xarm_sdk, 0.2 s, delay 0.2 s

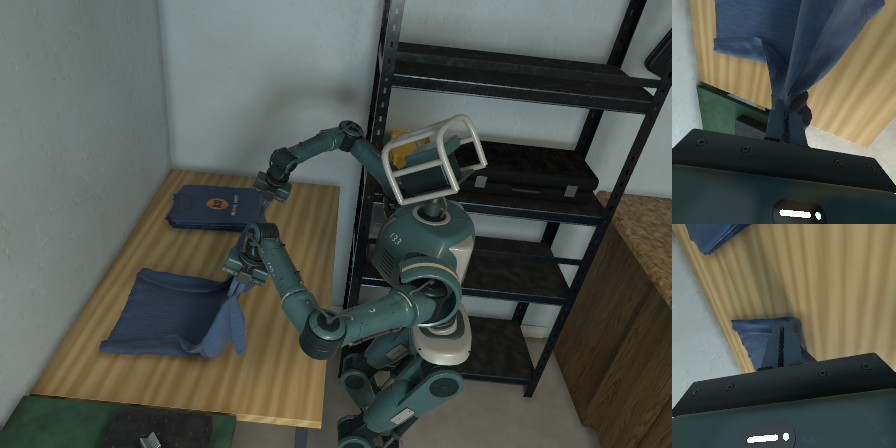R 518 -211 1085, 33 -15 -93, -94 1 -34, 3. L 528 176 1066, 36 -2 -93, -93 -1 -36, 4. Base. Camera 299 1250 2025, -1 -83 -55, -99 -5 9
right.set_servo_cartesian([518.5, -211.5, 1084.5, -159.9, -7.8, -93.3])
right.set_gripper_position(26)
left.set_servo_cartesian([527.8, 176.4, 1066.0, -159.2, -1.1, -90.0])
left.set_gripper_position(30)
base.move(0.0, 0.0, 0.0)

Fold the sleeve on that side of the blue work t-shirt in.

right.set_servo_cartesian([477.0, -191.9, 1047.0, -165.3, -10.3, -93.5])
right.set_gripper_position(13)
left.set_servo_cartesian([489.6, 195.1, 1028.4, -164.4, -2.0, -90.4])
left.set_gripper_position(9)
base.move(-0.2, 0.0, 0.0)
